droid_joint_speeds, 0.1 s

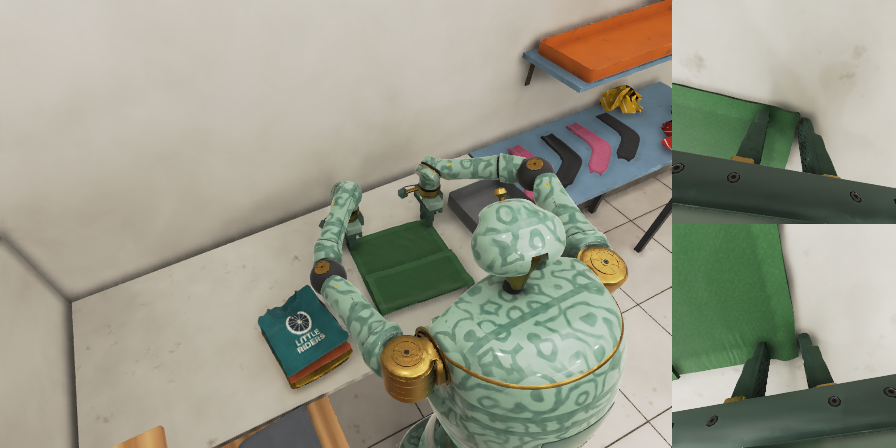R joints 111 22 -112 71 -101 91 -66, 609 -152 814, -8 1 -100, 99 -11 -8, 33. L joints 93 12 -76 54 115 -117 -16, 641 115 814, -6 0 -100, 99 -11 -6, 32. Torso joints 199. Base. Camera -164 470 1914, 62 -24 -75, -42 -90 -6

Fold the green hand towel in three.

[0.00, 0.00, 0.00, 0.03, -0.01, -0.01, 0.04, 0.74, 0.00, 0.03, -0.01, 0.06, 0.01, 0.00, 0.04, 0.73, 0.000, 0.000, 0.000, 0.00]
